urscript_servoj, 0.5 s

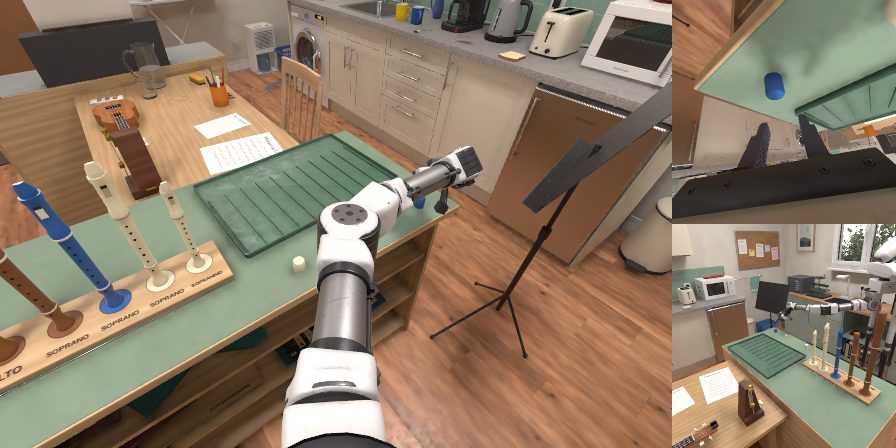R joints -6 84 92 54 -45 -66 -72, 1016 -207 86, 68 15 -72, -22 98 0, 40. Torso joints 666. Base. Camera 253 3 643, 72 3 -69, 5 -100 0
servoj([-0.1042, 1.4601, 1.6120, 0.9360, -0.7822, -1.1495, -1.2558])
rq_move(161)
set_torso([0.666])
set_base([0.000, 0.000, 0.0000])

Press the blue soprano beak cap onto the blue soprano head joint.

servoj([-0.0706, 1.4358, 1.6394, 0.8747, -0.7751, -1.0999, -1.2639])
set_torso([0.669])
set_base([0.000, 0.000, 0.0001])
